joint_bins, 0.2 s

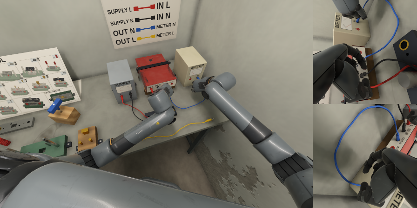R joints 31 35 -41 93 35 -51 -73, 685 -136 82, 79 -23 -57, -5 90 -44, 10, tips 17 28 107, 26 65 109, 6 44 75, -13 40 67. L joints 10 15 -42 106 -23 -69 5, 561 85 85, 38 47 -80, -82 57 -6, 10, tips 17 -28 108, 26 -65 109, 6 -44 75, -13 -40 67. Torso joints 740. Base. Head 12 55. Camera 121 15 634, 56 12 -82, 21 -98 0

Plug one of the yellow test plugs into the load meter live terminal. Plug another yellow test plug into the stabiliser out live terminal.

116 126 137 140 116 120 156 28 128 128 128 128 128 128 128 128 128 128 128 128 112 125 125 138 100 119 149 31 128 128 128 128 127 128 128 128 128 128 128 128 128 128 128 128 128 128
